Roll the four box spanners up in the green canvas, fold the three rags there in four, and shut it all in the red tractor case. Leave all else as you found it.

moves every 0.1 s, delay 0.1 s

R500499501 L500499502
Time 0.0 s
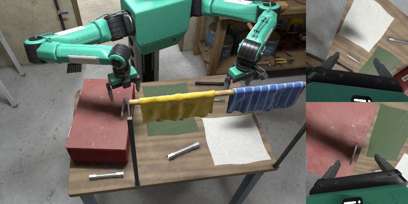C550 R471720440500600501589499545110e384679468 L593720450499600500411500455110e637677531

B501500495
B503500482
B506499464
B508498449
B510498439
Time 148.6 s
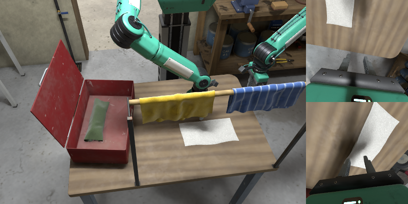C550 R554757439503598483572486432042e478645454 L618737466500600499486501599041e684637513

R509503496503482503500
R508503495503482503500 L499499501500500500500
R508503495503482503500 L499499501
R508503495503482502500
R508504495503482502500
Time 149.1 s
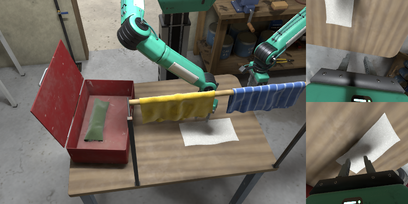C550 R559759436502599490591494459042e484647454 L618737466500600500486500599044e684636513

R508503495503482502500
R508503496503482501500
R509503496503482501500
R509503495503482501500
R508503495503482501500
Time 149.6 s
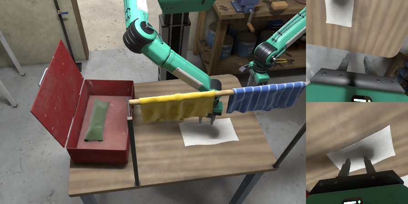C550 R564762433501600497600499491042e489652455 L618737466500600500486500599044e684636513

R507502496502484501500
R506502497502487501500
R503501499501492500500
R501500500500496500500
hold
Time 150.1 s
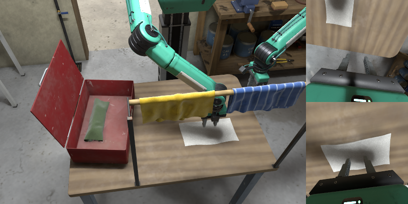C550 R568763431500600501599500514042e494656456 L618737466500600500486500599044e684636513

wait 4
R498499500 L498499501
hold
hold
hold
R499502501
R499506501
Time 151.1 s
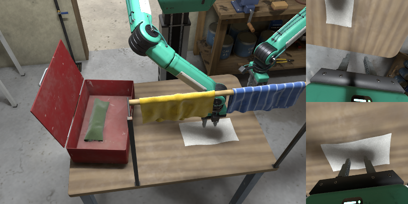C550 R567763431500600500599500514042e494656456 L618737466500600500486500599044e684636513

R499511500
R500514499
R500515499
R500514499500500499500
R499513499
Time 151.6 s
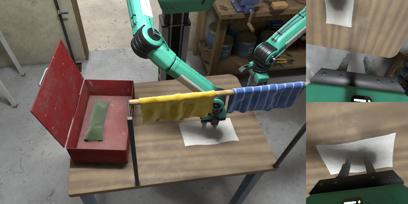C550 R568769430500600500599500514042e496661458 L618737466500600500486500599044e684636513

R499510500
R499507501
R499505501
R499504501
R499503501
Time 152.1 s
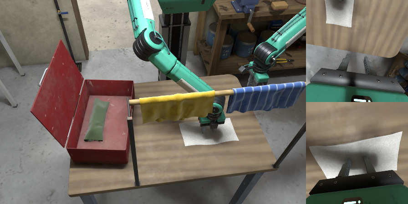C550 R568775430500600501599500514042e497665459 L618737466500600500486500599044e684636513

R499503501
hold
hold
R499503501500500500494
hold
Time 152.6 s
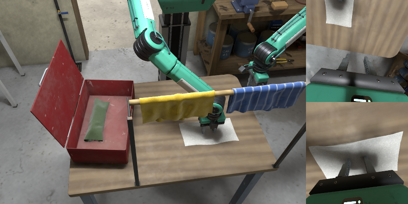C550 R568775430500600500599500514042e498666460 L618737466500600500486500599044e684636513

R499502501500500500495
hold
hold
R498502501500500499495
hold
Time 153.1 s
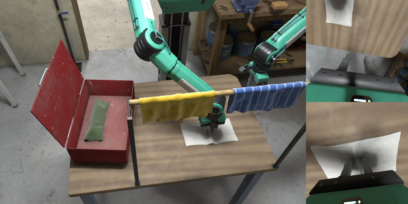C550 R568775430500600500599500514032e498666460 L618737466500600500486500599044e684636513

R498502501500500500500
R498502501500500500496
hold
hold
hold
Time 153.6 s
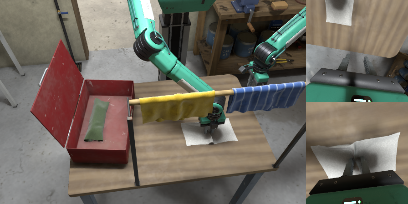C550 R568775430500600500599500514023e498666459 L618737466500600500486500599044e684636513

R498502501500500500495
hold
hold
hold
R499502501500500500494
hold
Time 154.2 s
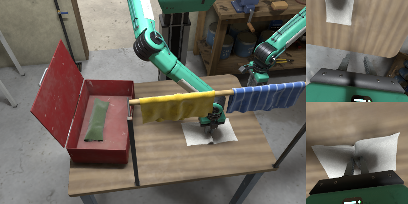C550 R568775430500600500599500514013e498666459 L618737466500600500486500599044e684636513

hold
hold
R498502501500500500496
hold
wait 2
R498502501500500500497
